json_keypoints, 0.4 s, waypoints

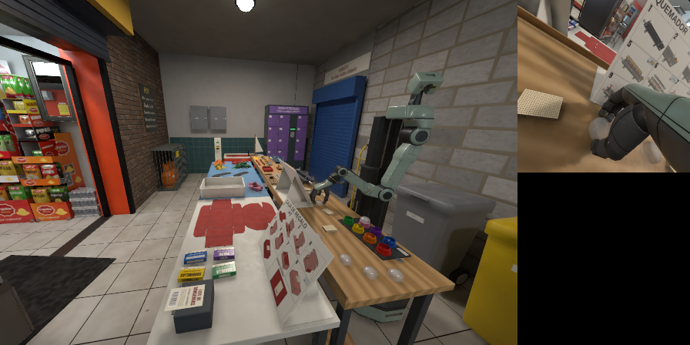R -16 -523 22, 0 0 -100, -22 -97 0, 49, tips 19 22 149, 31 90 150, 8 90 150, -13 49 79. Base. Camera 1046 -1124 565, -95 14 -28, 14 99 2
{"arm": {"points": [-15.7, -523.3, 141.6, -7.8, -489.9, 21.6, -23.2, -556.9, 21.6], "thumb": [19.3, 22.4, 148.7], "index": [30.6, 90.4, 150.1], "middle": [7.7, 90.2, 149.7], "ring": [-13.3, 48.7, 79.4]}, "base": [0.0, 0.0, 0.000]}

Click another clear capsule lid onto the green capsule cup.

{"arm": {"points": [-15.7, -523.4, 141.6, -9.8, -498.8, 21.6, -21.2, -548.1, 21.6], "thumb": [19.4, 25.5, 148.8], "index": [30.7, 87.3, 150.1], "middle": [7.7, 87.3, 149.9], "ring": [-13.2, 48.7, 78.8]}, "base": [0.1, 0.0, 0.000]}
